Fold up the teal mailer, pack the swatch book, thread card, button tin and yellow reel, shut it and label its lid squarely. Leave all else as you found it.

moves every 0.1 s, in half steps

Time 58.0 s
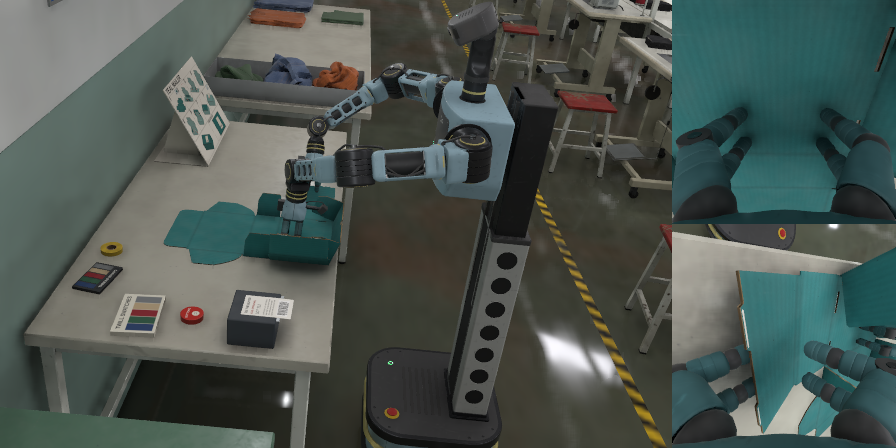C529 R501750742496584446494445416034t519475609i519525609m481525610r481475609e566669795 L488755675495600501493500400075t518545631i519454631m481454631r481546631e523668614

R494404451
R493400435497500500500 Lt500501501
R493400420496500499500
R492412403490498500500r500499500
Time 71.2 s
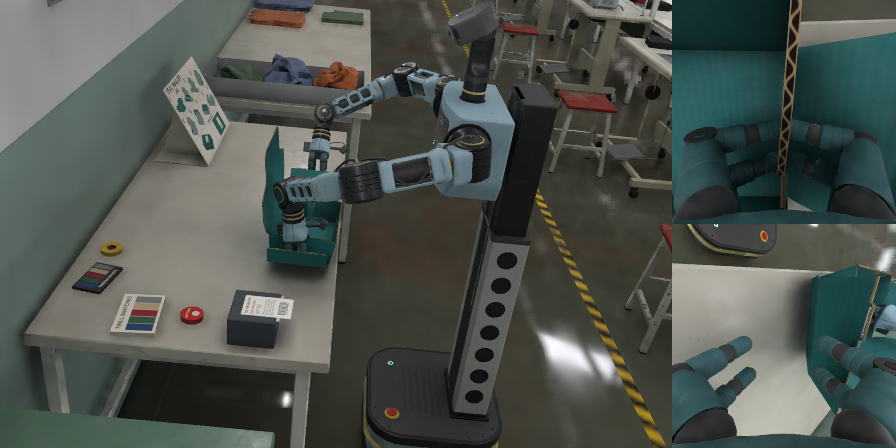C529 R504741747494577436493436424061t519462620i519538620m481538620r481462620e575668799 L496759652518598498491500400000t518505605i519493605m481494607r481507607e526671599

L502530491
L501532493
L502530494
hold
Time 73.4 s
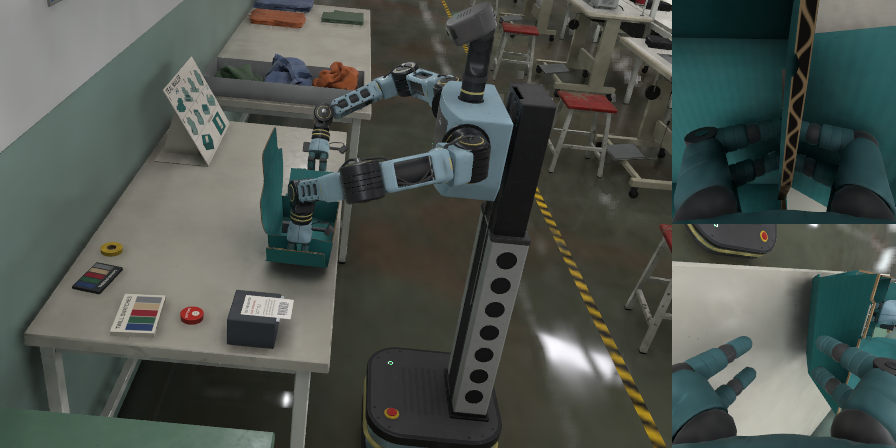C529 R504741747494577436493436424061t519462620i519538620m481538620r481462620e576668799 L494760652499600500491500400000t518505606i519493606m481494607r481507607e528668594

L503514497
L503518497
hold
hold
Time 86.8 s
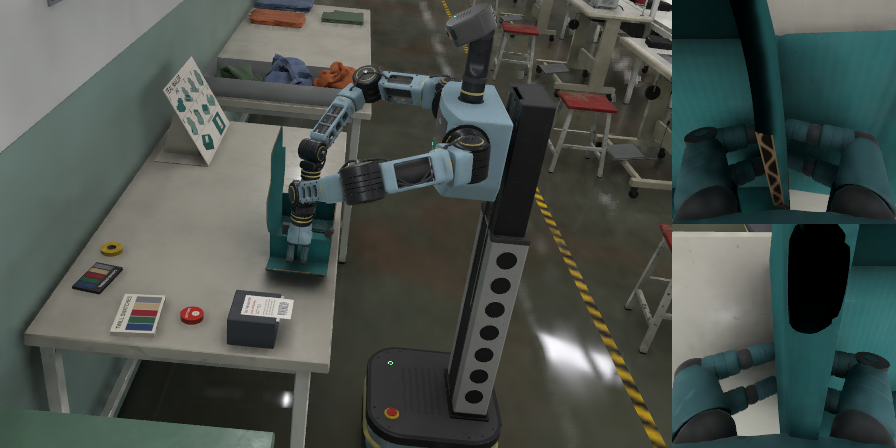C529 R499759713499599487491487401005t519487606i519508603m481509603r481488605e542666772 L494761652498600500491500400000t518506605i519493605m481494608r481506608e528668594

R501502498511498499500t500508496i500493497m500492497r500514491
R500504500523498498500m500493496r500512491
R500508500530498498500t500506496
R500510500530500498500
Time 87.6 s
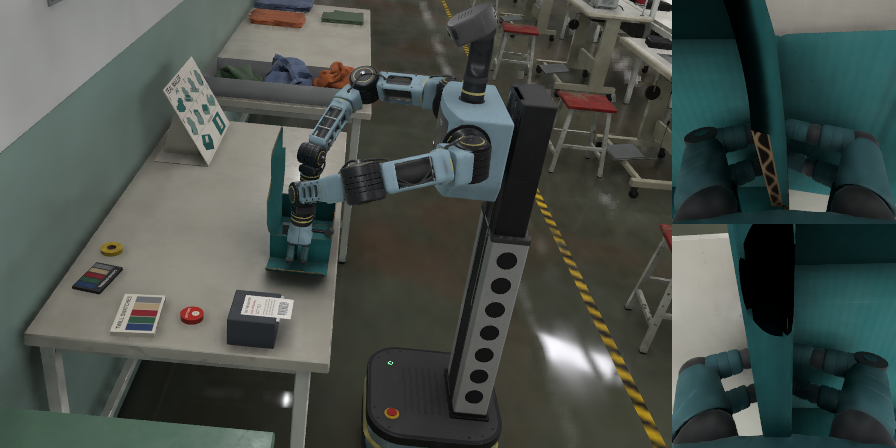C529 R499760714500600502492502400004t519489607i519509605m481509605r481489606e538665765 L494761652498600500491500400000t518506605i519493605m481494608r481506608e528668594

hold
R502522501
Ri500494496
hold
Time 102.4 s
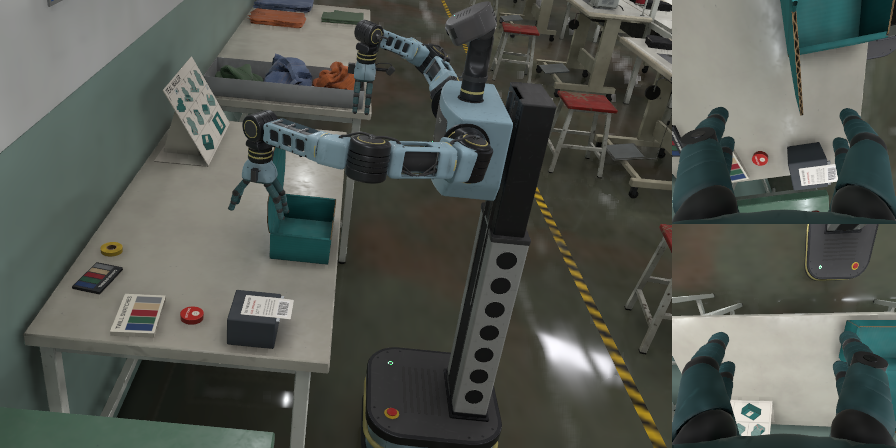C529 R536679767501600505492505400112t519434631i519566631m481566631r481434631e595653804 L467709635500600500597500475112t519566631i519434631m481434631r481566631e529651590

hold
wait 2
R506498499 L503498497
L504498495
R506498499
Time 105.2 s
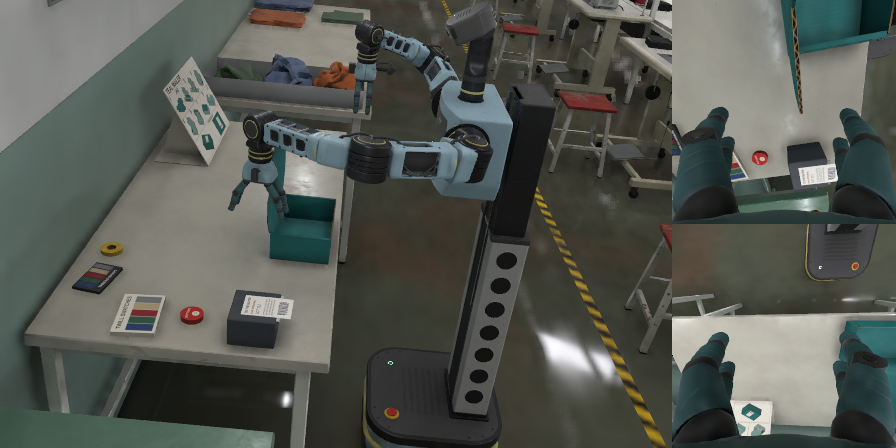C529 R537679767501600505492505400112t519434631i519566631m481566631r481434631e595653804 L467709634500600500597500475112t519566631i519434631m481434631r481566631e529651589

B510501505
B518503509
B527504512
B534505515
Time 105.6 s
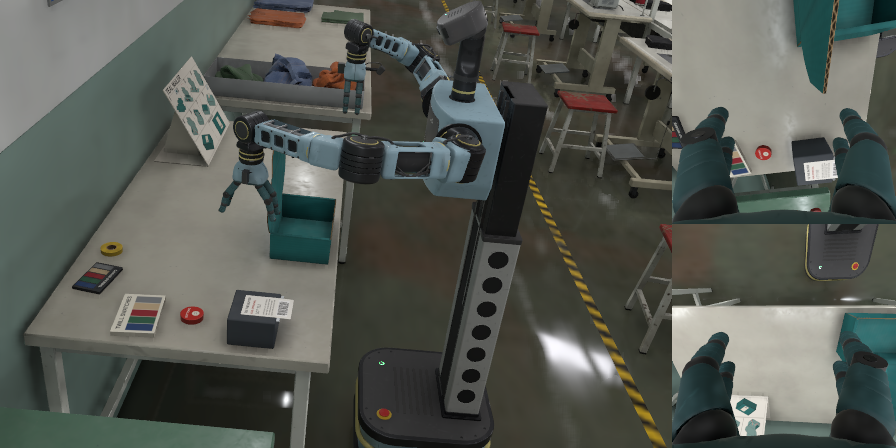C529 R528679765500600505494505400112t519434631i519566631m481566631r481434631e585653803 L461709631500600500597500478112t519566631i519434631m481434631r481566631e524651587

R498500496 B541506519
B546507522
B551507524
B554508525
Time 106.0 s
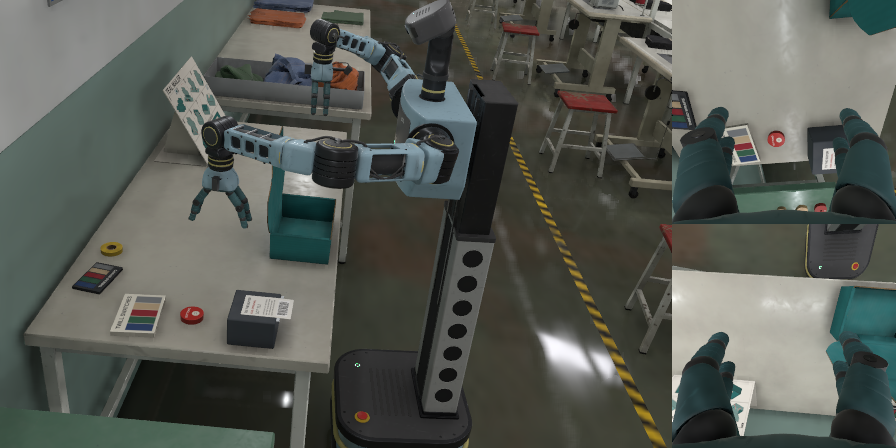C529 R499679756500600505502505400112t519434631i519566631m481566631r481434631e558653799 L442709617500600500599500485112t519566631i519434631m481434631r481566631e510651580

B556509526
B557509526
B556508526
B555508526
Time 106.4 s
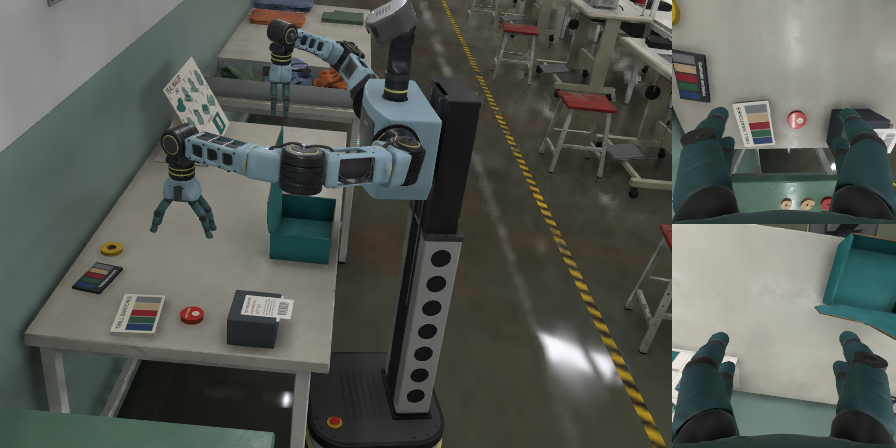C529 R468679744500600505509505401112t519434631i519566631m481566631r481434631e524653792 L422709602500600500600500493112t519566631i519434631m481434631r481566631e494651570

B552508525
B548507523
B543506520
B537506517
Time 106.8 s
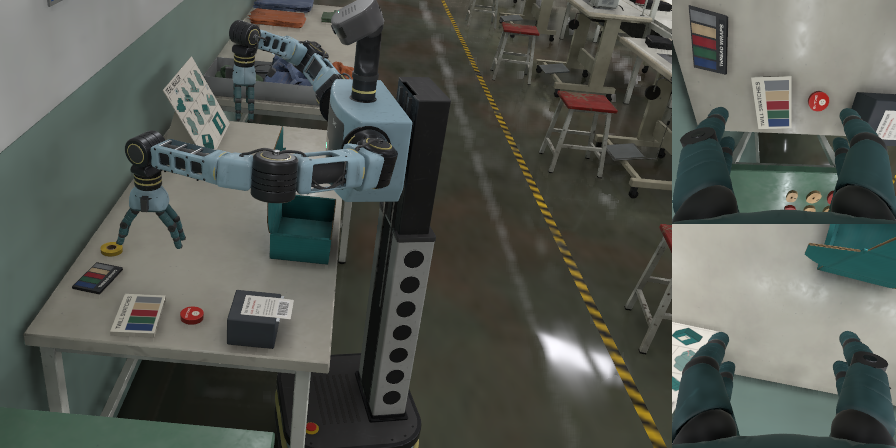C529 R444679733499600505516505401112t519434631i519566631m481566631r481434631e495653784 L407709587500600500600500499112t519566631i519434631m481434631r481566631e480651560

B529505514
B521503510
B514501506
hold
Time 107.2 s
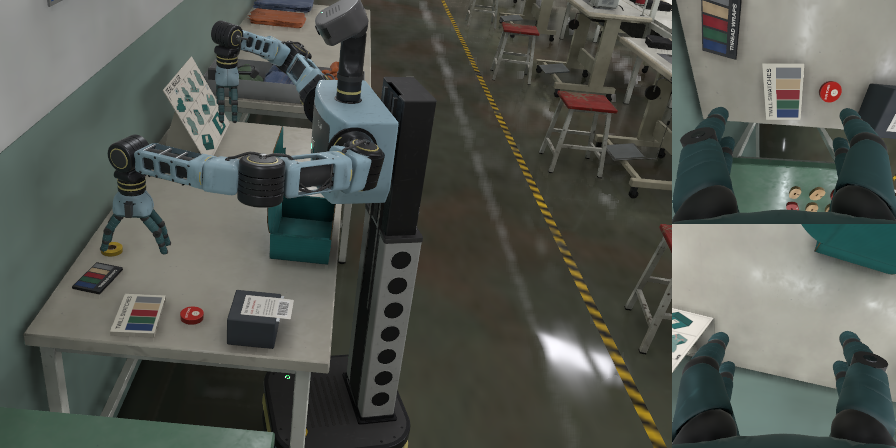C529 R434679727499600505519505402112t519434631i519566631m481566631r481434631e482653779 L402709581500600500600500502112t519566631i519434631m481434631r481566631e474651555

hold
hold
hold
hold
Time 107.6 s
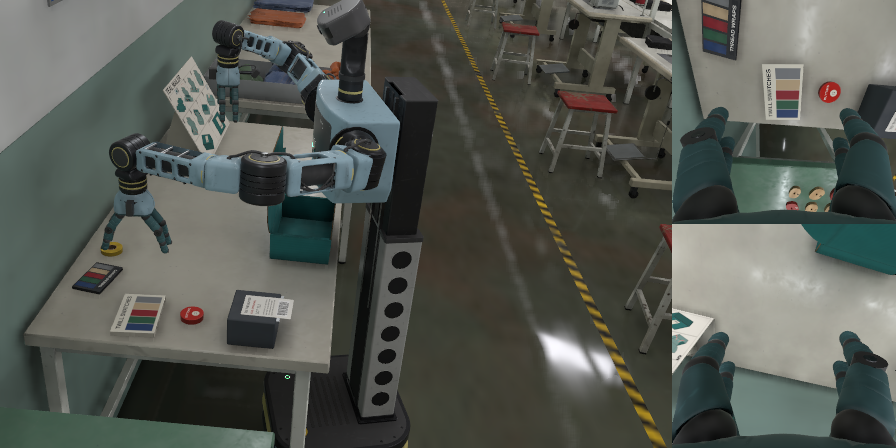C529 R435679728499600505518505402112t519434631i519566631m481566631r481434631e481653779 L402709582500600500600500502112t519566631i519434631m481434631r481566631e474651555

hold
hold
hold
hold
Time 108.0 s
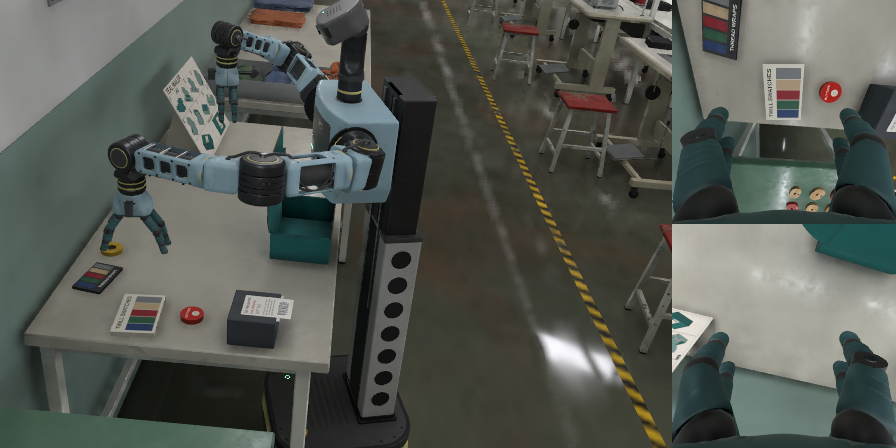C529 R435679728499600505518505402112t519434631i519566631m481566631r481434631e481653779 L402709582500600500600500502112t519566631i519434631m481434631r481566631e474651555

L507530495
L509564492500498500500
L509598492
L507610495
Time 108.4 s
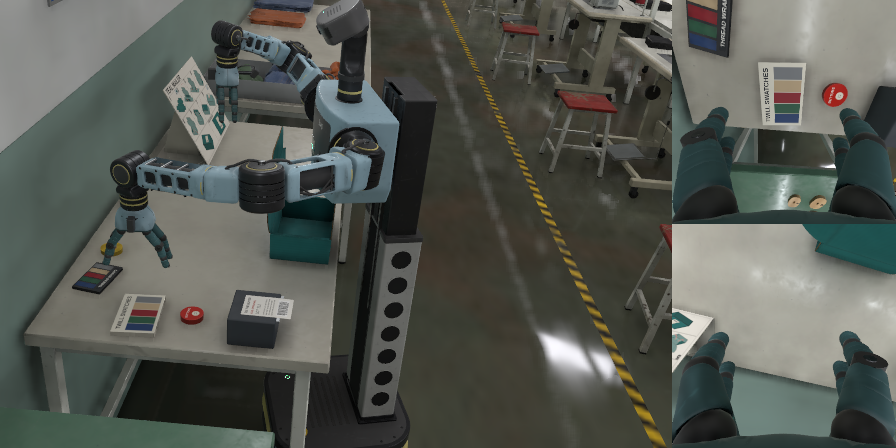C529 R435679728499600505518505402112t519434631i519566631m481566631r481434631e481653779 L403718581500600500600500503112t519566631i519434631m481434631r481566631e474655554

L505602497
L503582500
L503548500
L503522500
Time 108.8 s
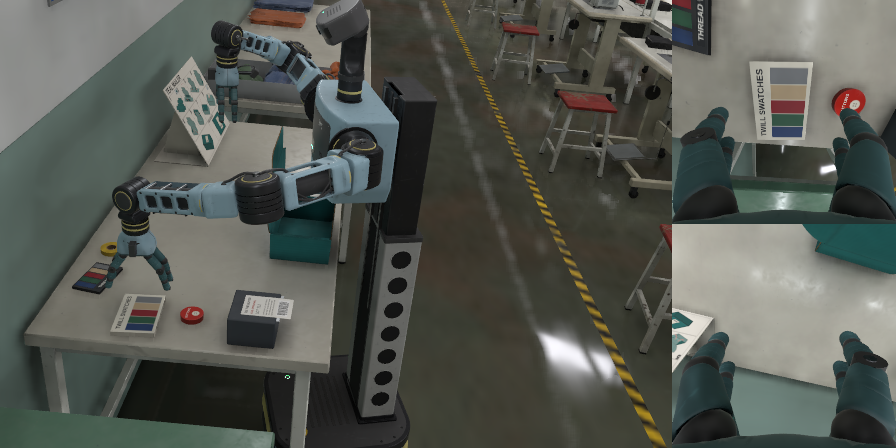C529 R435679728499600505519505402112t519434631i519566631m481566631r481434631e481653779 L403734581500600500600500503112t519566631i519434631m481434631r481566631e473662555

hold
hold
hold
Rt500505500i500495500m500495500r500505500 L501530496
L498564493
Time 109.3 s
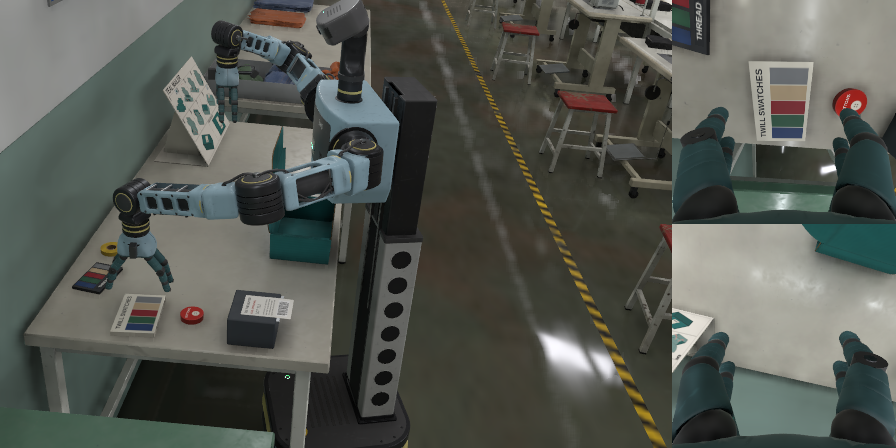C529 R435679728499600505518505402112t519435631i519565631m481565631r481435631e481653779 L403735580500600500600500503112t519566631i519434631m481434631r481566631e473663555

Rm500495500 L496592492
Rt500504500i500496500m500495500r500504500 L498596493
Rt500504500i500496500m500496500r500504500 L501580496
Ri500496500r500504500 L501556498
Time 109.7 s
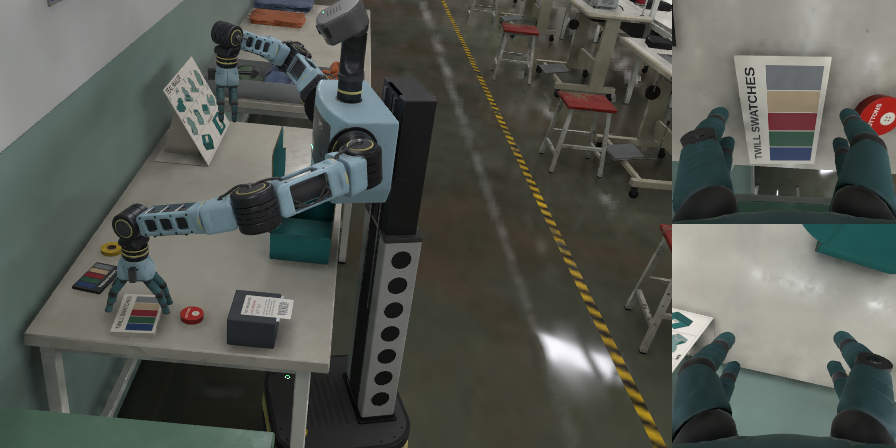C529 R435679728499600505518505402103t519441632i519560631m481559631r481440632e481653779 L402750579501600500600499503112t519566631i519434631m481434631r481566631e471670559

Ri500496501m500496501r500503501 L501530498
Rt500507501i500489502m500488502r500511502 L503512500
Rt500501500i500498500m500497500r500502500
Rt500505501i500492501m500491501r500508501 Lt500494500i500506500m500506500r500494500
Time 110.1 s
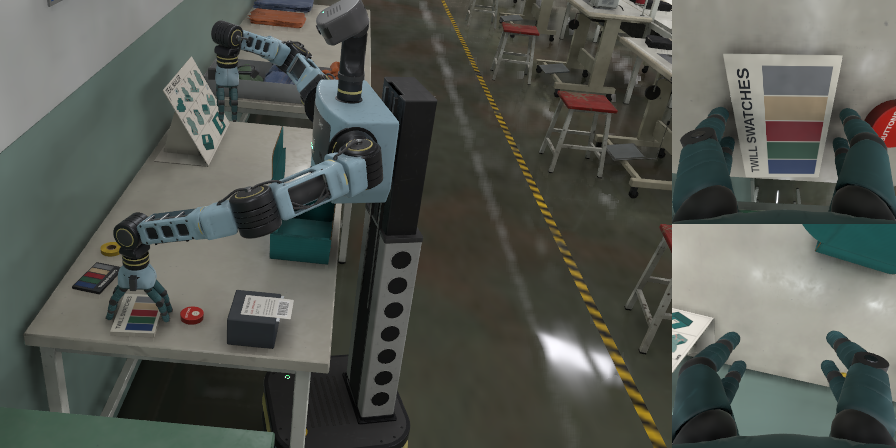C529 R435679728499600505518505402089t519447632i519552633m481551633r481448633e481653779 L402755579500600500600500503112t519566631i519434631m481434631r481566631e471673560

Rt500497499i500505498m500506498r500495498 Lt500488500i500512500m500512500r500488500
Rm500506499 Lt500488500
Lt500489499i500510499m500510499r500490499
Lt500499501i500502501m500502501r500498501
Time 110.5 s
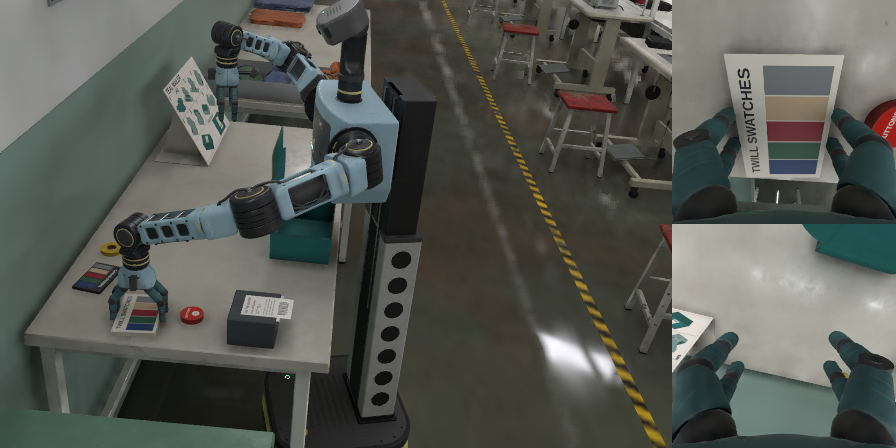C529 R435679728499600505518505402095t519444631i519556631m481555631r481444631e481653779 L402755579500600500600500503097t519555631i519443631m481443631r481556631e471673560

Ri500501500r500499500 Lt500494502i500512503m500512503r500490503
Lt500487503i500522504m500522504r500481504
Lt500485502i500523503m500524503r500478503
Lm500522502r500478502
L501500498
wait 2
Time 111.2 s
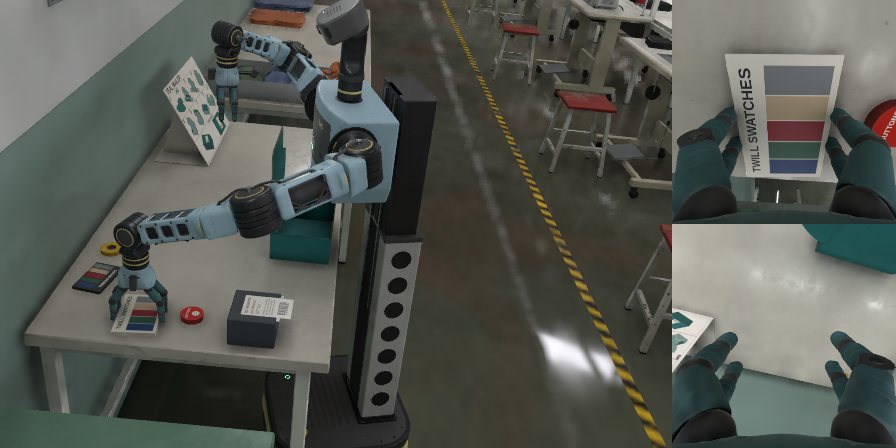C529 R435679728499600505518505402097t519444631i519557631m481556631r481443631e481653779 L402755579500600500600500503095t519555632i519444632m481445632r481555632e471673560

L503502500
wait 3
L503498500
L503476500
L503448500
L503418500
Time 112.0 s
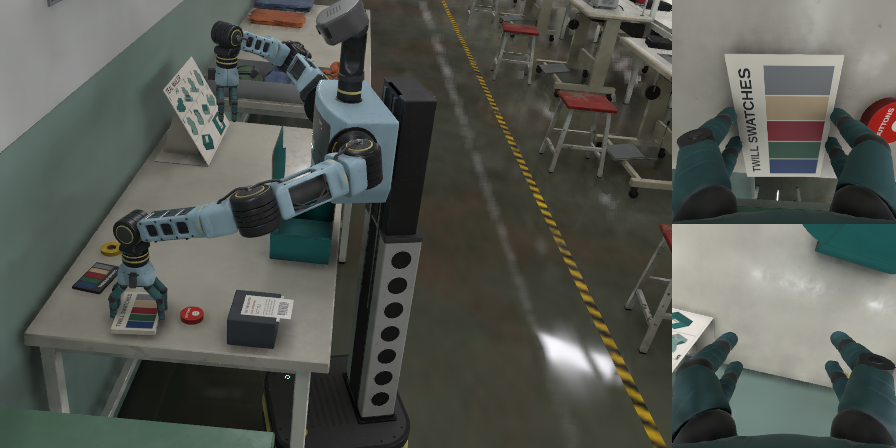C529 R435679728499600505518505402097t519444631i519557631m481556631r481443631e481653779 L402754579500600500600500503095t519555632i519444632m481445632r481555632e471671559

L503402500
L503410500
L501428498e504460493
L503456500e500476497
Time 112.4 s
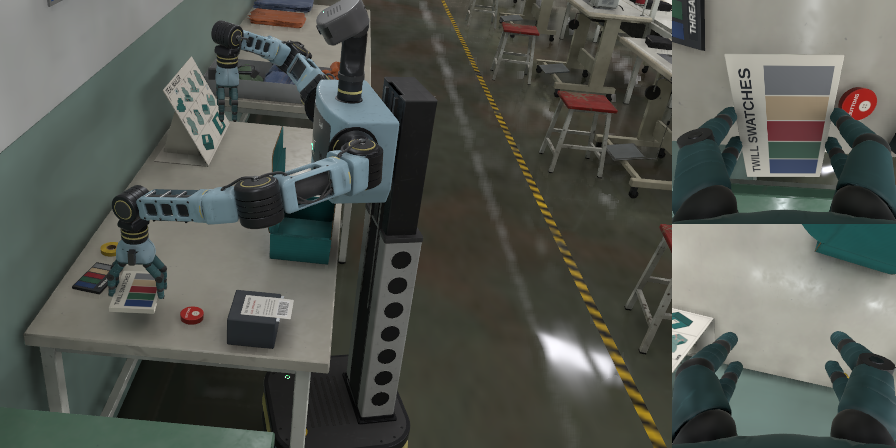C529 R435679728499600505518505402097t519444631i519557631m481556631r481443631e481653779 L402737579500600500600500503095t519555632i519444632m481445632r481555632e473664556

hold
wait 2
L501498498
hold
hold
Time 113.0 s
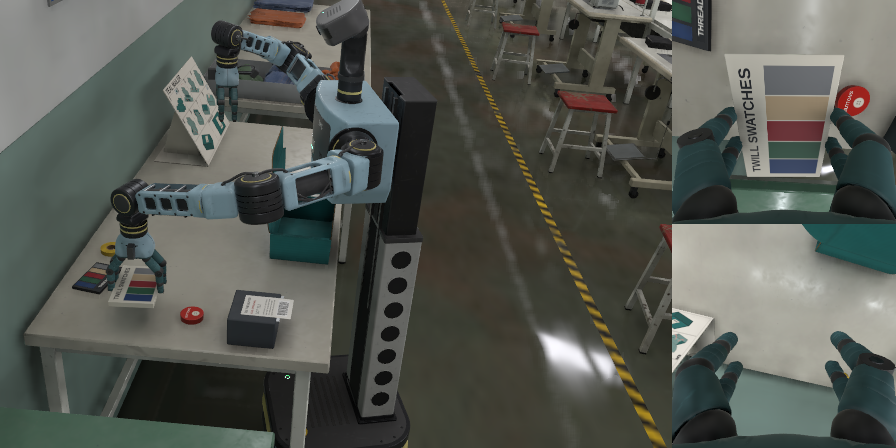C529 R435679728499600505518505402097t519444631i519557631m481556631r481443631e481653779 L402734579500600500600500503095t519555632i519444632m481445632r481555632e473662555

hold
B500501506
B500502516
B499503528
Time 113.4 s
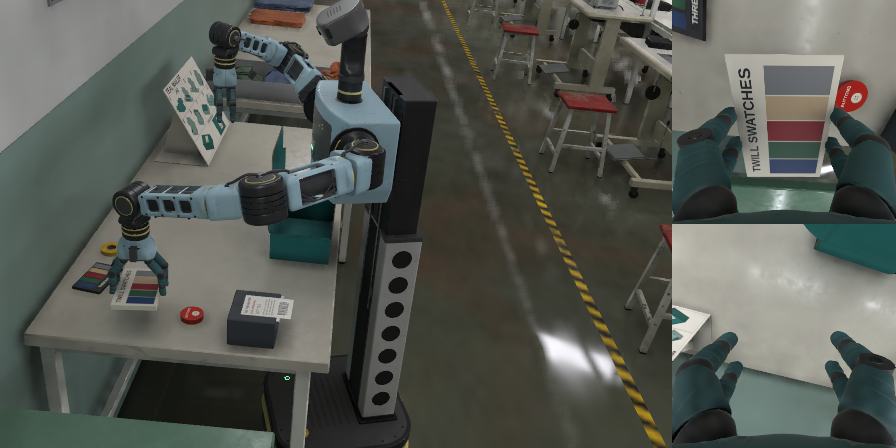C529 R433679725499600505522505402097t519444631i519557631m481556631r481443631e479653778 L404734575500600500600500506095t519555632i519444632m481445632r481555632e475662554

B499505539
B498507549
B498508558
B498508566
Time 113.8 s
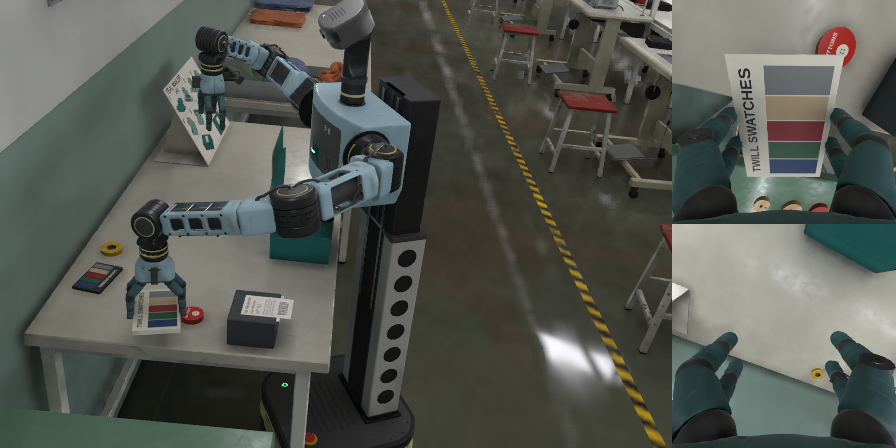C529 R425679706498600505536505407097t519444631i519557631m481556631r481443631e464653767 L421734553500600500598500521095t519555632i519444632m481445632r481555632e492662545

B498509572
B498509576
B498510578
B497510579
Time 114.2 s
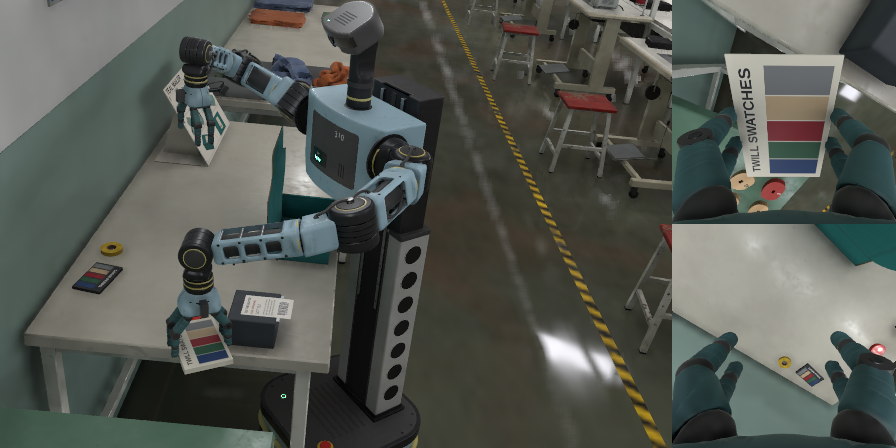C529 R419679676497600505556505418097t519444631i519557631m481556631r481443631e444653745 L449734527500600500590500543095t519555632i519444632m481445632r481555632e520662535

B497510578
B498509575
B498509571
B498508564
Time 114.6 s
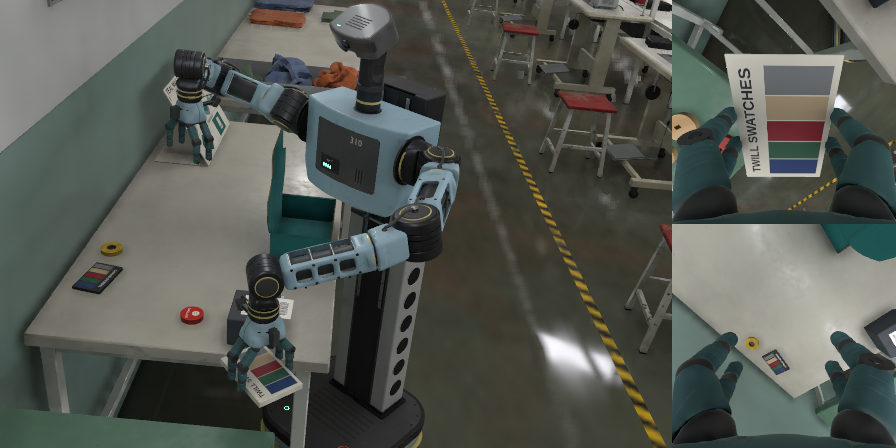C529 R421679648496600504573505432097t519444631i519557631m481556631r481443631e429653720 L483735509500600500579500562095t519555632i519444632m481445632r481555632e551662532

B498507556
B499506547
B499505538
B499503527
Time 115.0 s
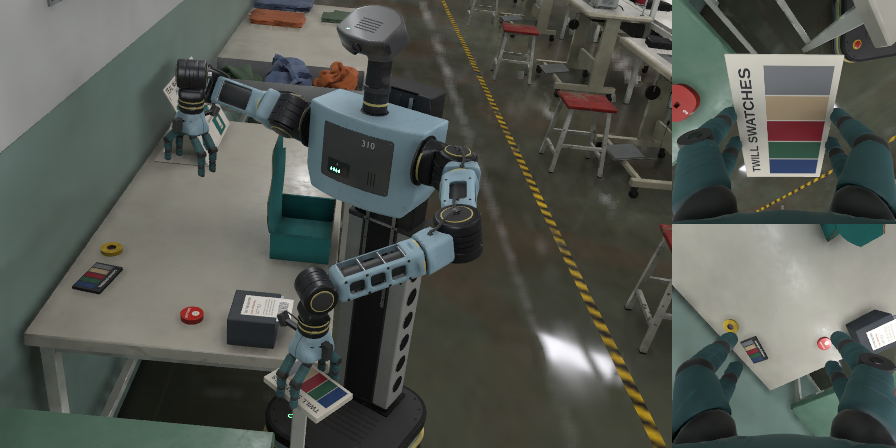C529 R425679631496600503582506442097t519444631i519557631m481556631r481443631e422653701 L504735501500600500570500571095t519555632i519444632m481445632r481555632e570662533

B500502515
hold
hold
hold
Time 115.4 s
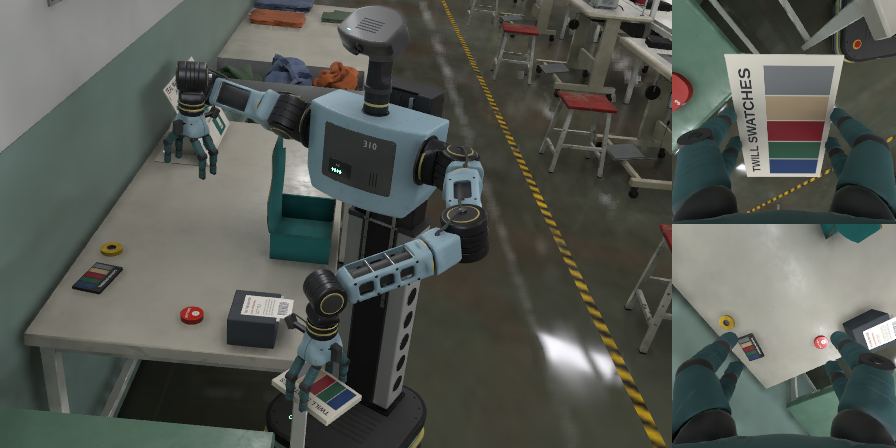C529 R425679629496600503582505444097t519444631i519557631m481556631r481443631e421653698 L507735500500600500569500573095t519555632i519444632m481445632r481555632e574662534

hold
hold
hold
hold
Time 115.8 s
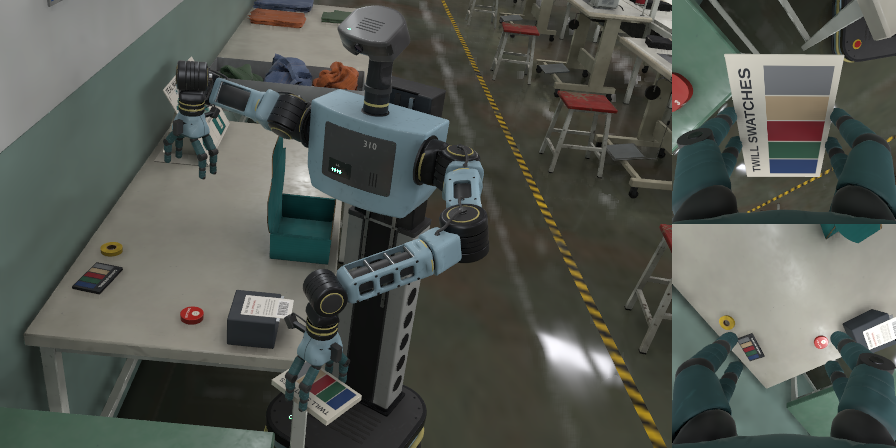C529 R425679629496600503582505444097t519444631i519557631m481556631r481443631e422653698 L507734500500600500569500573095t519555632i519444632m481445632r481555632e574662534

R477522494500496500500
R450546488498492499500
R421574482500486497500
R407590481498482499500
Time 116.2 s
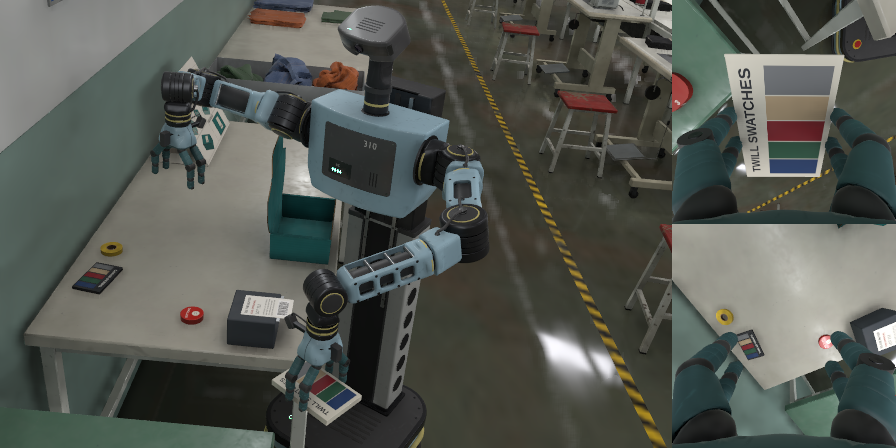C529 R416688626497600503585504448097t519444631i519557631m481556631r481443631e421655698 L507734500500600500569500573095t519555632i519444632m481445632r481555632e574662534

R397602481498480499500
R394604481497480500500
R393606482497480500500
R393606482497480500500
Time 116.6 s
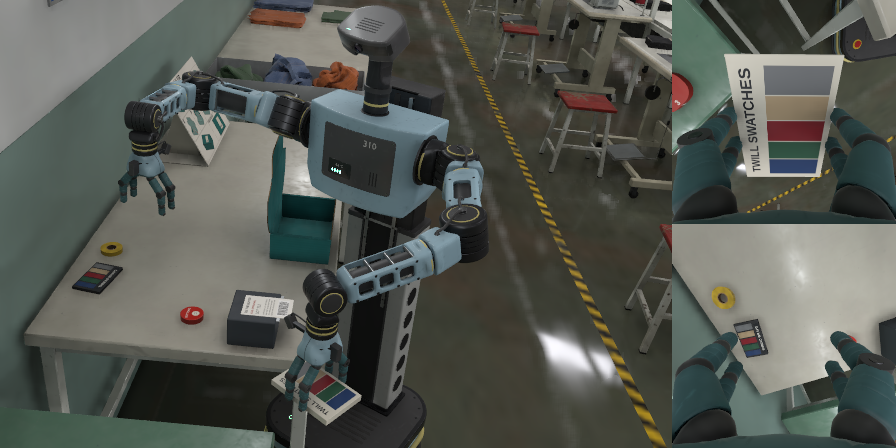C529 R397706623499600502591501459097t519444631i519557631m481556631r481443631e420656696 L507734500500600500569500572095t519555632i519444632m481445632r481555632e574662534

R393606480497480500500
R393604480497480500500e479490434
R397600481496480502500
R403594483497482503500
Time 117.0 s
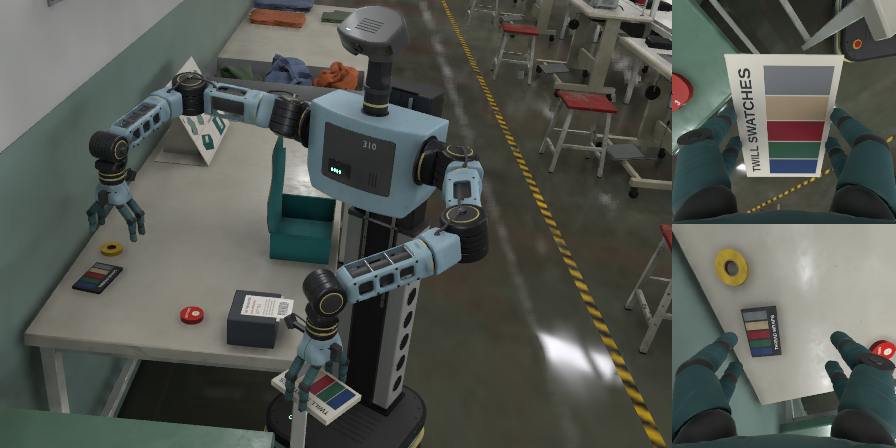C529 R379725619501600501595499470097t519444631i519557631m481556631r481443631e417655685 L507735500500600500569500572095t519555632i519444632m481445632r481555632e574662534

R419576486497486503500
R439558489497488503500
R464534494
hold
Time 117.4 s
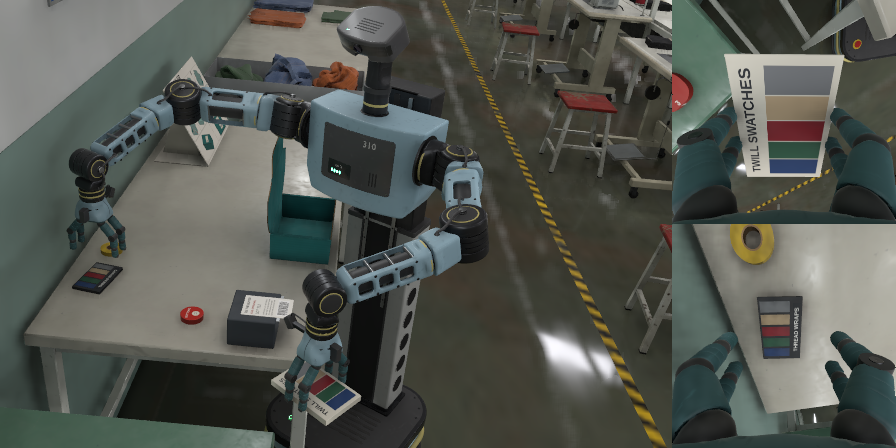C529 R368735617501600500597499477097t519444631i519557631m481556631r481443631e415657674 L507735500500600500569500572095t519555632i519444632m481445632r481555632e574662534

hold
hold
hold
R500530497 L502468501
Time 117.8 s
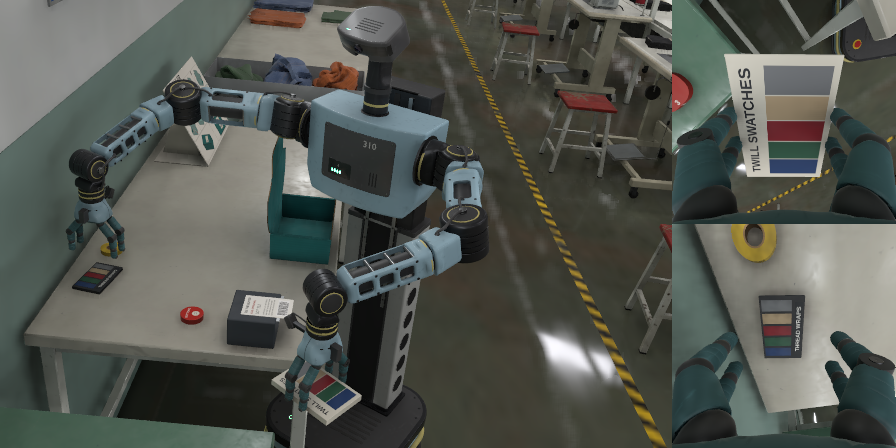C529 R368735617500600500597500477097t519444631i519557631m481556631r481443631e415657674 L507734501500600500569500573095t519555632i519444632m481445632r481555632e574662534

R498562493 L502436501
R496588492500498500500 L502400501
R497594495 L503388503
R500580497499498502500 L503394503
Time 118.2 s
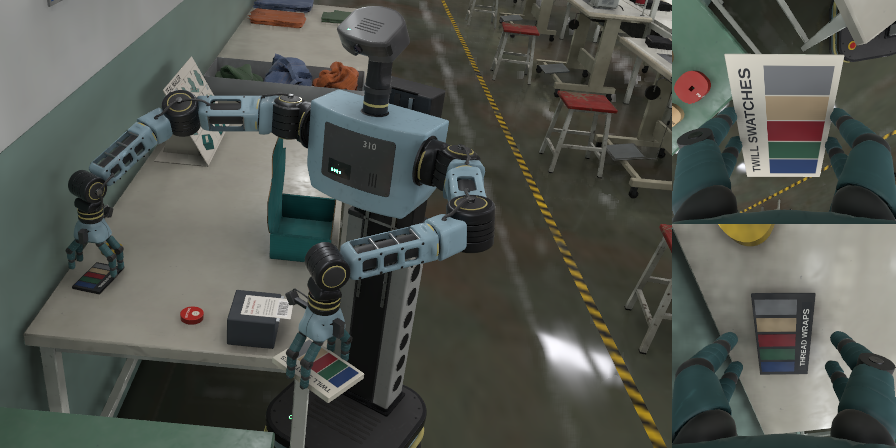C529 R367750615501600501597499477097t519444631i519557631m481556631r481443631e414662667 L507718500500600500569500572095t519555632i519444632m481445632r481555632e576656534

R502558501 L504414501
R503530500 L504448501
L502474501
hold
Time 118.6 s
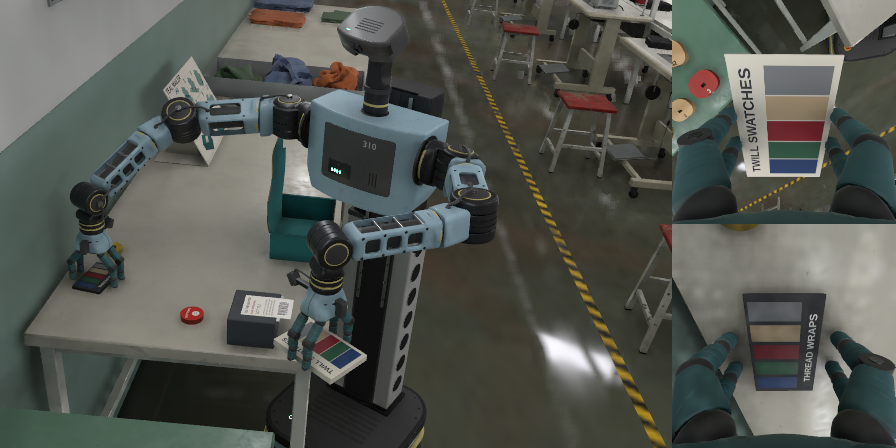C529 R367756615500600500598500478097t519444631i519557631m481556631r481443631e415666664 L507709501500600500569500572095t519555632i519444632m481445632r481555632e576652534

Rt500506500i500494500m500495500r500505500
R503498503t500512500i500488500m500489500r500512500 L504498501
Rt500512500i500488500m500489500
Rt500512500i500488500m500489500r500511500
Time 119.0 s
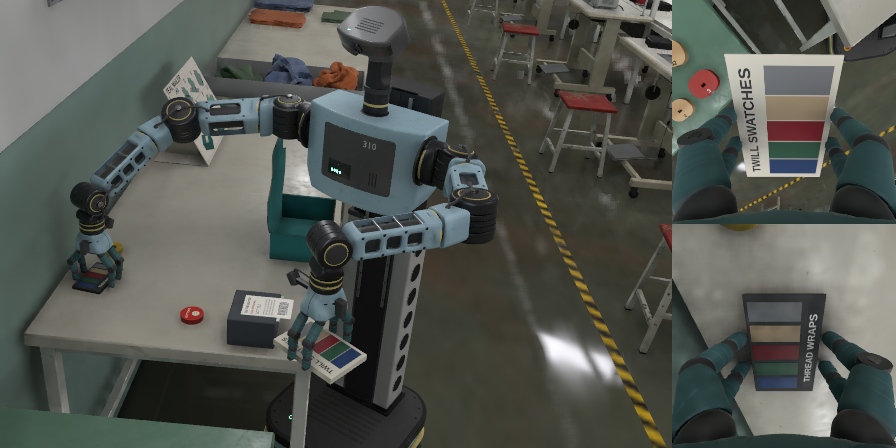C529 R367756615500600500597500478075t519455631i519546631m481547631r481453631e415666665 L507709501500600500569500573095t519555632i519444632m481445632r481555632e576652534

Rt500505500i500489500m500489500r500511500
Rt500501500i500499500m500500499r500501500
Rt500506500i500491500m500493500r500507500
Rt500512499i500482499m500484499r500516499
Rt500516499i500476498m500477498r500523498
hold
Ri500476498r500521498
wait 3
R502500501
hold
R503494500
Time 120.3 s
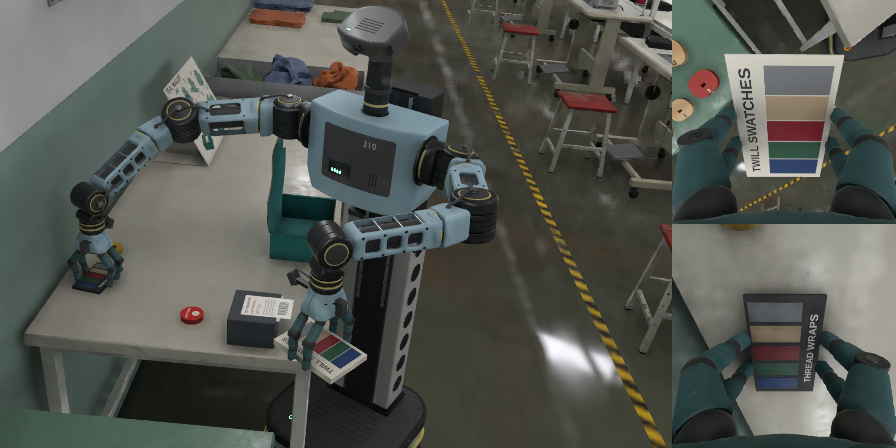C529 R367756615500600500597500478069t519458631i519544631m481543631r481458631e415666665 L507709501500600500569500573095t519555632i519444632m481445632r481555632e576652534

R504472501
R502446501
R503418503
R504404501e497460523
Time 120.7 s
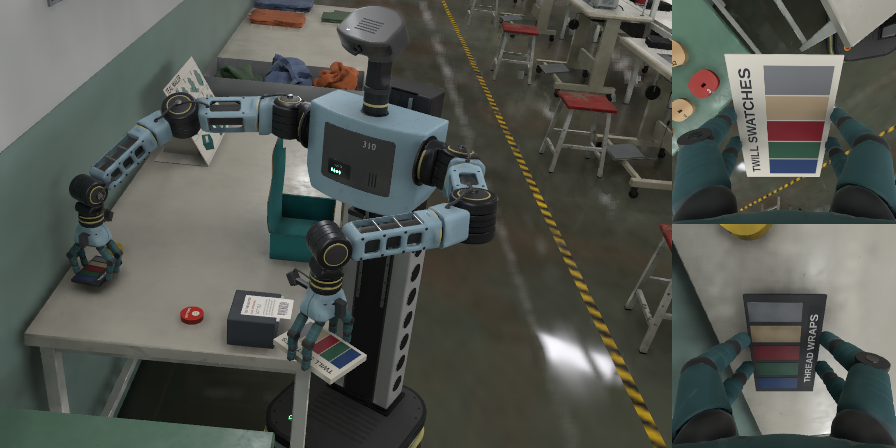C529 R367751615500600500598500478069t519458631i519544631m481543631r481458631e414662668 L506709500500600500569500572095t519555632i519444632m481445632r481555632e576652534

R504410501e502464520
R502426501e499472507
R502456501
hold
